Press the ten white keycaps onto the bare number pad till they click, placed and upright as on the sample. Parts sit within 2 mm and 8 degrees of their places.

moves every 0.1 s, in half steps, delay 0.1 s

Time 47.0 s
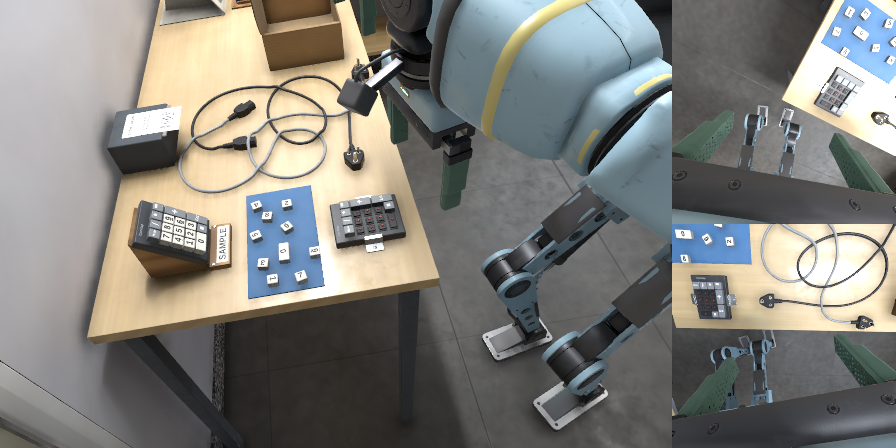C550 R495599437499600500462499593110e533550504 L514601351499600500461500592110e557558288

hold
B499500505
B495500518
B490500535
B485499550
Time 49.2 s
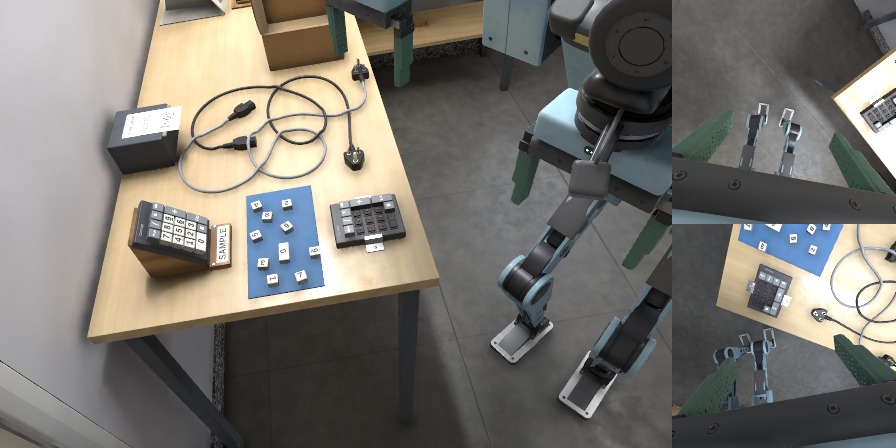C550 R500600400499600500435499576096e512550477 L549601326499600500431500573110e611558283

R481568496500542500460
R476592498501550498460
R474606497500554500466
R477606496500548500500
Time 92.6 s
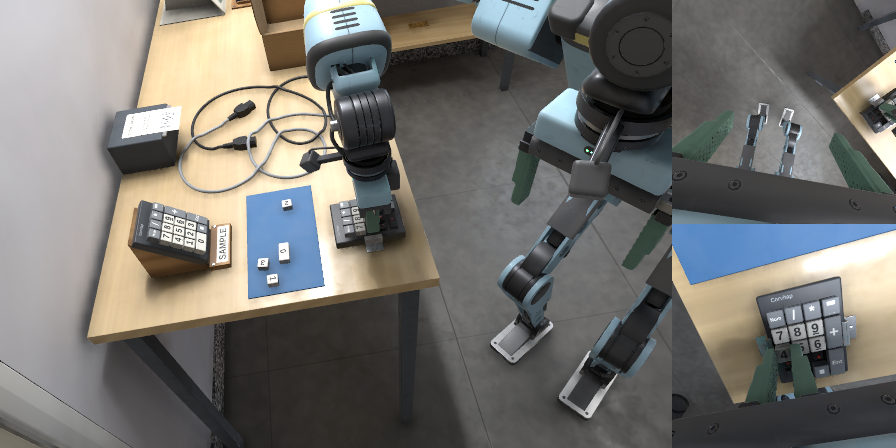C550 R498660379500600499486501599016e491569447 L549601326499600500431500573110e611558283

hold
hold
hold
R500500500500500500510
hold
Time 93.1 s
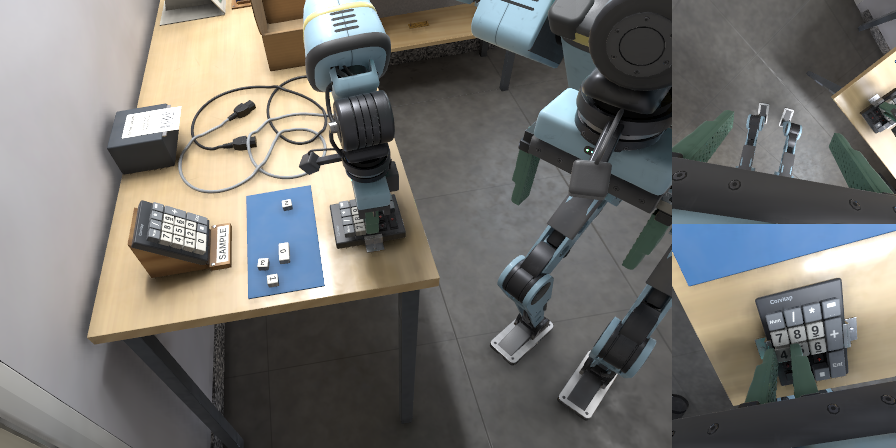C550 R498660379500600500486500599016e490569447 L549601326499600500431500573110e611558283

hold
hold
R501496498
R502490492
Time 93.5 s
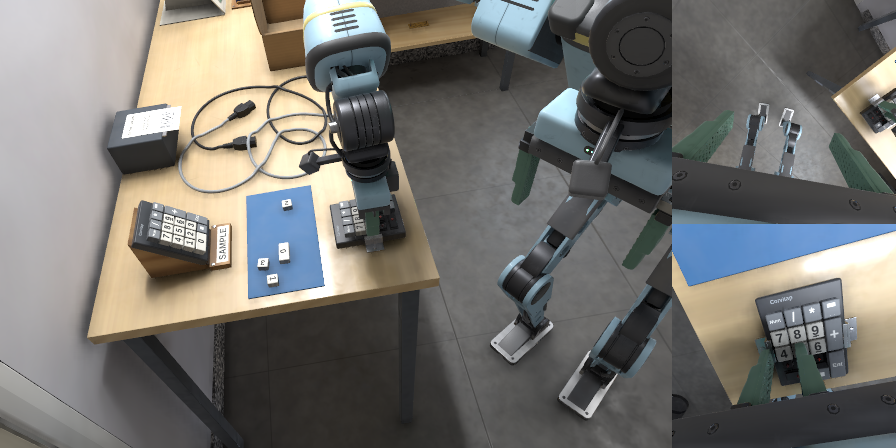C550 R498660379500600500486500599026e490569447 L549601326499600500431500573110e611558283

R504490486
R505498480
R504506481
R502514489
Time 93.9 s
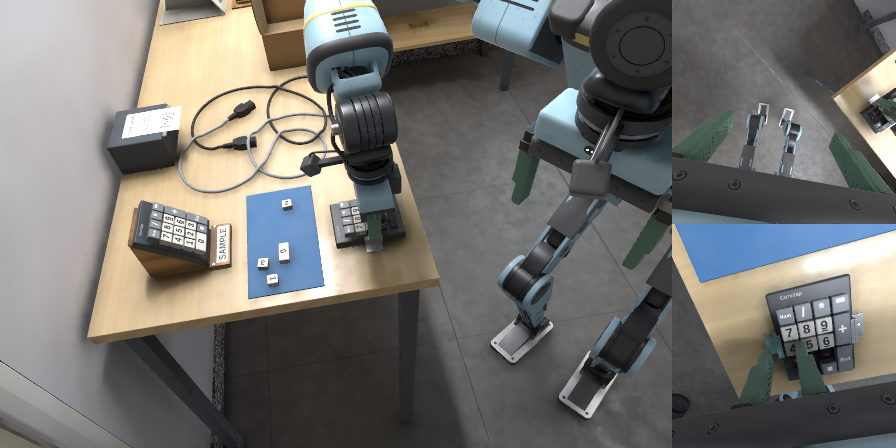C550 R499659375500600500486500599026e491568445 L549601326499600500431500573110e611558283

R499520497
R500524500
R499530502
hold
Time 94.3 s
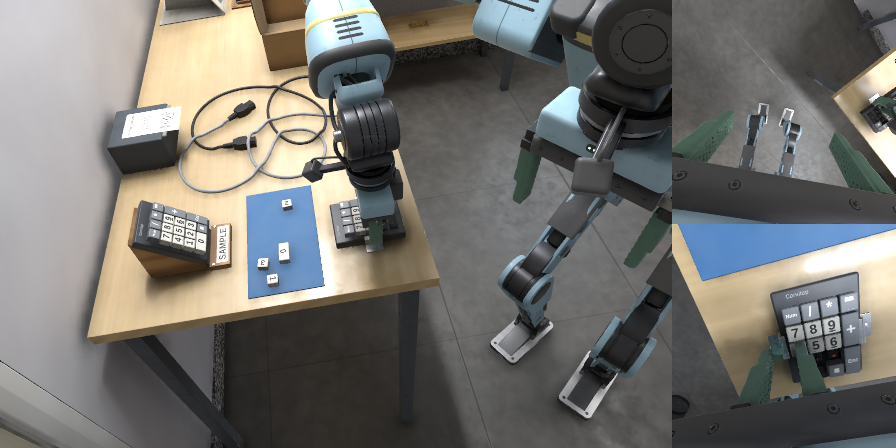C550 R499660374499600500486500599027e490568442 L549601327499600500431500573110e611558283

R499528502
hold
hold
R499504502
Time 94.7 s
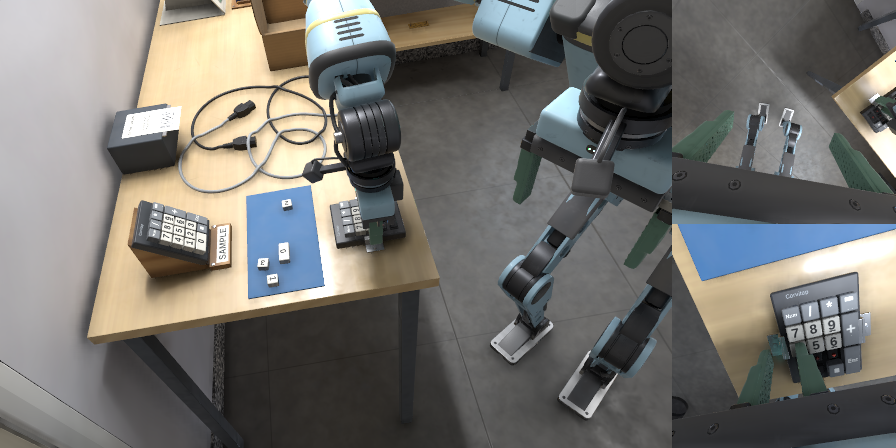C550 R499660374499600501486499599027e490568441 L549601327499600500431500573110e611558283

R497482501497496498500
R479470497497480498500
R457470491498460499500
R435484485500438500500e488538509
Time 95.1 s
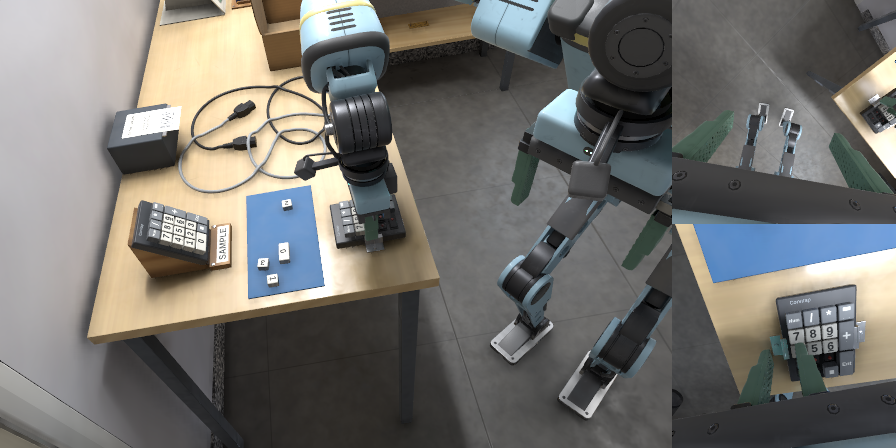C550 R496656374500600500476500597026e491567443 L549601326499600500431500573110e611558283

R418496482500424500500e482558508
R408502483500418500500e486546496
R406500482500416500500e491528483
R410498480500416500500e491532476
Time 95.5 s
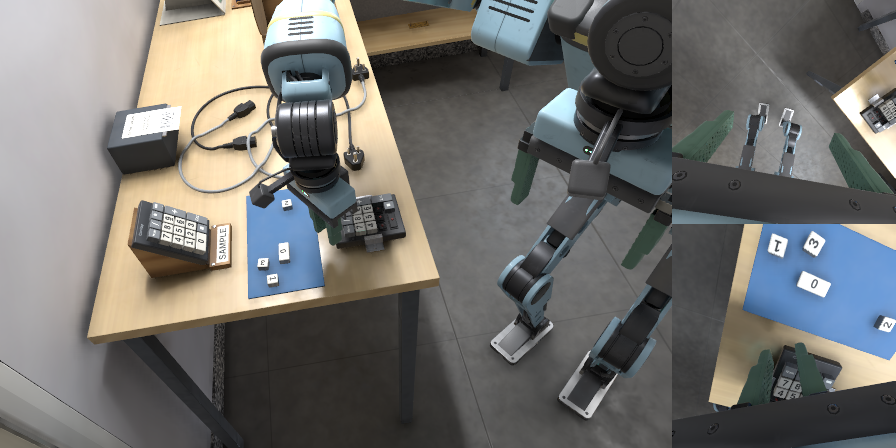C550 R478655370500600500429500570026e488575444 L549602326499600500431500573110e611558283

R410498480500416500500e493528473
R415506483499424502500e493524464
R421514484499434502500
R442522489499454502500
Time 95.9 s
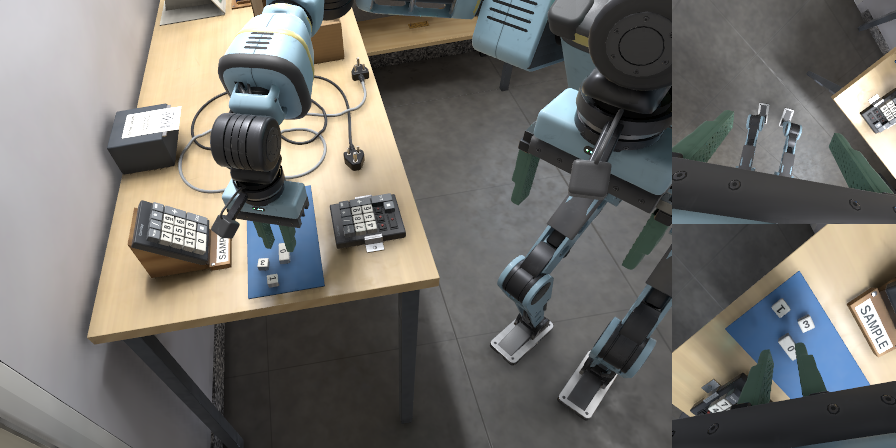C550 R457657366500600501401500514026e486583435 L549602326499600500431500573110e611559283

R464522491499476502500
R482516494
R494506499
hold
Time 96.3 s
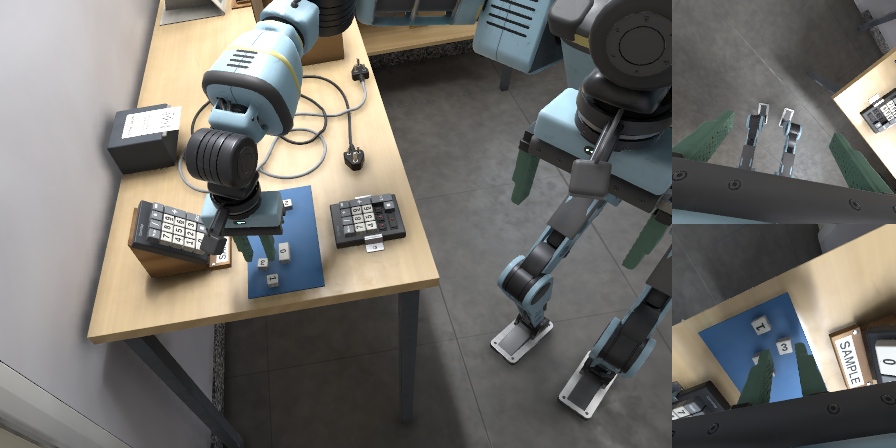C550 R452660365500600500400500504026e486585432 L549601326499600500431500573110e611558283

hold
R500518500
R500532500
R500526500
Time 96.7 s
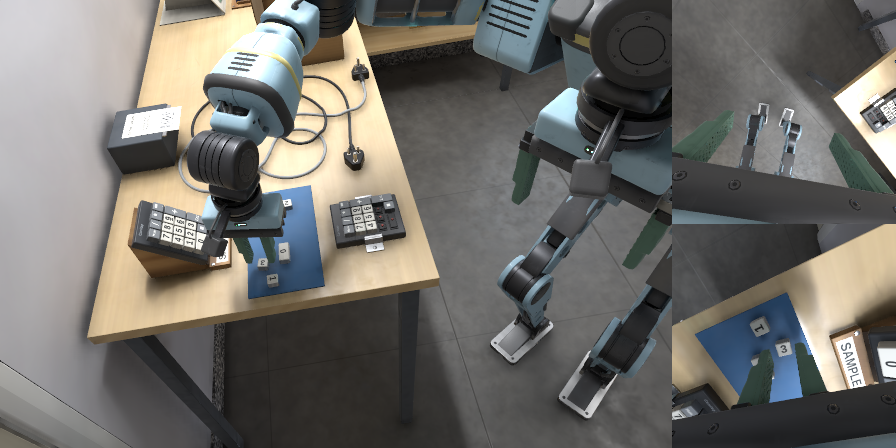C550 R452663365499600500400499504026e486586432 L549601326499600500431500573110e611559283

hold
hold
hold
R500500500500500500474
hold
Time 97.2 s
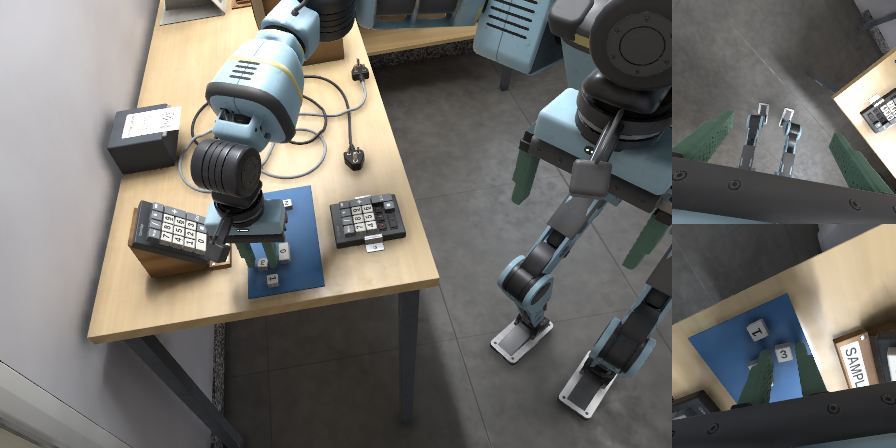C550 R452664365499600500400499504026e486587431 L549601326499600500431500573110e611559283

hold
hold
R503490502
R508470502
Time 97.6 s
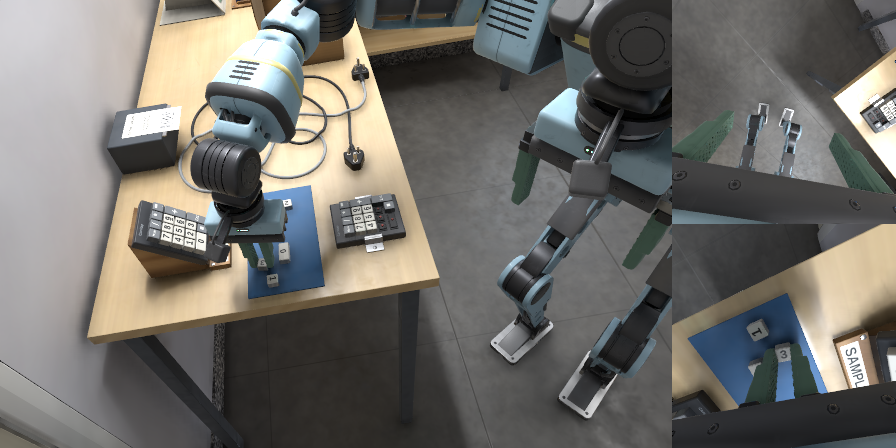C550 R452664365499600500400499504016e486587431 L549601326499600500431500573110e611559283

R523452509500514500500
R545448522500534500500
R566462534501552498500
R582482538501568498500e508482562
